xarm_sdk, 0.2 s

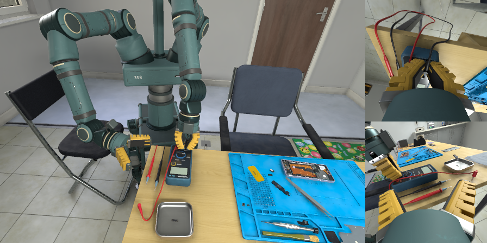R 650 -118 808, 51 84 -18, 85 -52 0, 87. L 616 33 795, 21 -11 -97, 25 97 -5, 1. Camera 1156 -97 1272, -81 17 -56, 18 98 4
right.set_servo_cartesian([649.7, -117.9, 808.2, 179.5, -79.8, 59.2])
right.set_gripper_position(848)
left.set_servo_cartesian([615.8, 33.1, 795.2, -176.9, 13.1, 166.2])
left.set_gripper_position(9)

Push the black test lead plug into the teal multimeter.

right.set_servo_cartesian([651.0, -117.7, 807.2, 179.9, -79.7, 58.7])
left.set_servo_cartesian([615.9, 33.4, 781.6, -176.1, 12.8, 166.4])
left.set_gripper_position(0)
